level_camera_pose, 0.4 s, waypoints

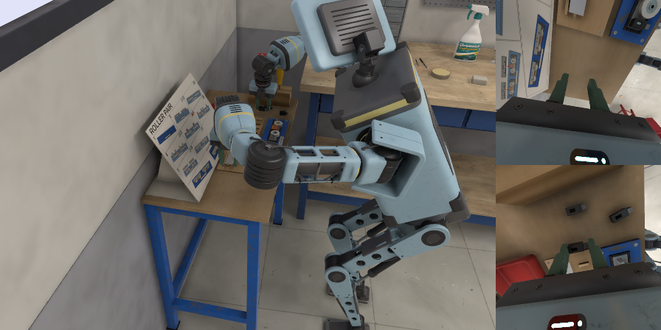R 74 908 1595, 3 99 14, 96 1 -28, 36. L -55 839 1110, 0 100 0, 98 0 -20, 37. Base. Camera 951, 1 61 79, 100 -1 0
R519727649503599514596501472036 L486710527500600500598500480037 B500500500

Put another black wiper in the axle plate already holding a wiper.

R520722636503599515596501473028
